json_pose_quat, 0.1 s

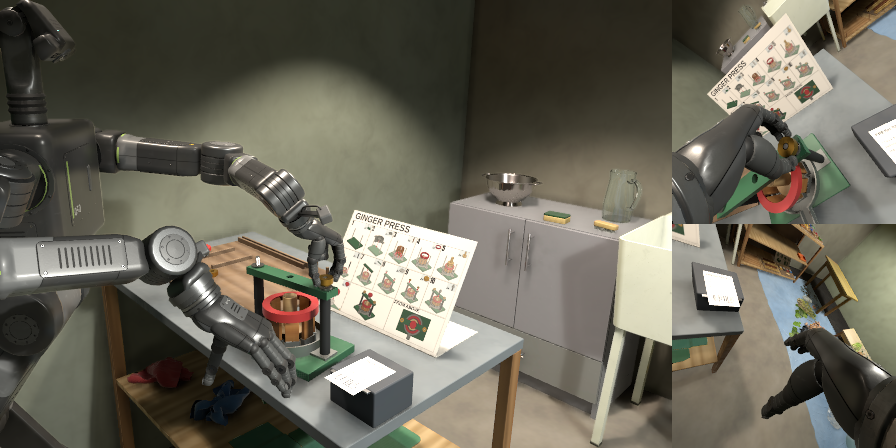R 402 -405 990, 0 0 -100, 99 -17 0, 96, tips 15 -12 123, 21 106 124, 4 106 125, -13 107 122, -28 104 102. L 554 -58 1006, 0 0 -100, -79 -61 0, 31, tips 15 -23 125, 24 -68 126, 6 -69 125, -10 -41 66, -21 -39 60. Base. Camera 435 -1117 1434, 13 95 -28, 99 -13 1
{"right": {"position": [0.402, -0.405, 0.990], "rotation": [0.002, -0.765, -0.644, 0.000], "gripper": 0.096, "thumb": [0.015, -0.012, 0.123], "index": [0.021, 0.106, 0.124], "middle": [0.004, 0.106, 0.125], "ring": [-0.013, 0.107, 0.122], "little": [-0.028, 0.104, 0.102]}, "left": {"position": [0.554, -0.058, 1.006], "rotation": [0.000, -0.898, 0.440, 0.000], "gripper": 0.031, "thumb": [0.015, -0.023, 0.125], "index": [0.024, -0.068, 0.126], "middle": [0.006, -0.069, 0.125], "ring": [-0.010, -0.041, 0.066], "little": [-0.021, -0.039, 0.060]}, "base": [0.000, 0.000, 0.000]}

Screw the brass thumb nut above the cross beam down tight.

{"left": {"position": [0.555, -0.057, 1.006], "rotation": [0.000, -0.894, 0.447, 0.001], "gripper": 0.025, "thumb": [0.015, -0.022, 0.125], "index": [0.024, -0.061, 0.126], "middle": [0.006, -0.064, 0.125], "ring": [-0.010, -0.041, 0.065], "little": [-0.021, -0.039, 0.059]}}
